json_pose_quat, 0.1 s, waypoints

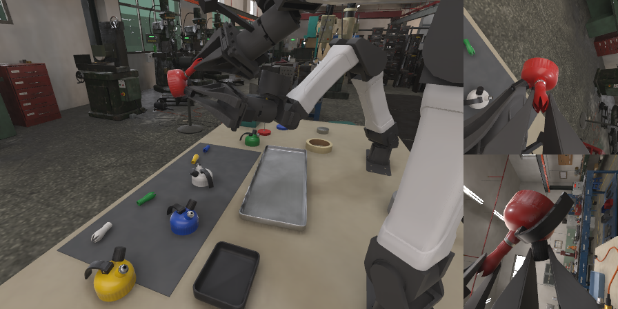R 499 146 262, 54 81 24, 30 9 -95, 17. L 477 151 326, 83 2 -56, 46 -58 67, 17. Camera 178 583 363, 41 -81 -43, -89 -46 1
{"right": {"position": [0.499, 0.146, 0.262], "rotation": [0.728, -0.604, 0.116, -0.304], "gripper": 0.017}, "left": {"position": [0.477, 0.151, 0.326], "rotation": [0.207, 0.785, 0.406, 0.421], "gripper": 0.017}}

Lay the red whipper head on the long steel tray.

{"right": {"position": [0.500, 0.145, 0.262], "rotation": [0.729, -0.602, 0.114, -0.305], "gripper": 0.008}, "left": {"position": [0.478, 0.149, 0.327], "rotation": [0.193, 0.797, 0.382, 0.426], "gripper": 0.034}}
